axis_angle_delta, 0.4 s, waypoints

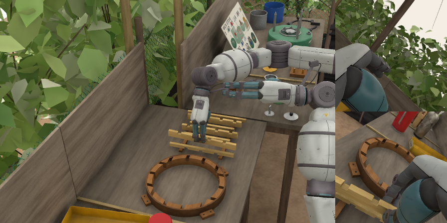R 829 -60 84, 1 6 -100, 24 97 6, 8, tips 21 42 153, 34 70 154, 9 70 154. L 694 151 454, 81 -55 -19, -58 -76 -29, 119, tips 21 13 152, 30 -130 154, 6 -130 154. Camera 769 1303 1123, 12 -82 -55, -99 -11 -5

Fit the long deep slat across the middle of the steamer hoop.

right position: 2.5 9.8 0.8; rotation: -0.04 -0.15 0.99 0.4; gripper: 0.0; thumb: 0.1 1.1 -0.3; index: -0.1 -0.6 -0.2; middle: 0.0 -0.6 -0.2
left position: 0.0 0.1 0.0; rotation: -0.53 0.46 -0.71 0.1
